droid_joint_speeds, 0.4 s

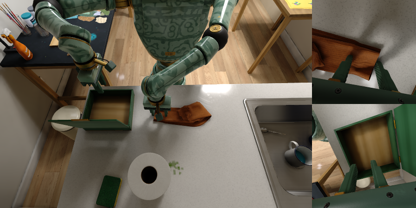R joints 111 53 -94 97 139 -117 -2, 496 -290 177, 1 1 -100, 100 -7 1, 30. L joints 94 -13 -103 45 -117 99 22, 537 -66 16, 1 7 -100, -11 -99 -7, 50. Torso joints 331. Base. Camera 858 -59 662, -50 -3 -87, 0 100 -3

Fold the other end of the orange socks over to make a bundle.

[0.01, 0.00, 0.00, 0.02, 0.00, 0.00, 0.02, 0.73, 0.06, 0.04, -0.03, 0.11, -0.02, 0.04, 0.05, 0.64, 0.000, 0.000, 0.000, 0.000]
